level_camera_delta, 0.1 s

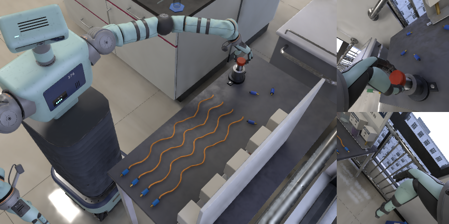R -392 961 263, 0 100 0, 79 0 -61, 81, tips 13 -10 103, 18 89 104, 3 90 105. L 362 1111 1067, 0 100 1, -98 0 18, 37, tips 13 -14 105, 21 -63 105, 6 -63 106. Base. Camera 2042, 0 83 56, 100 0 0

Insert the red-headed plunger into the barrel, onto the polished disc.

R500500500500500500500 L500505500500500500485t504462486i497519495m499519493 B500500500
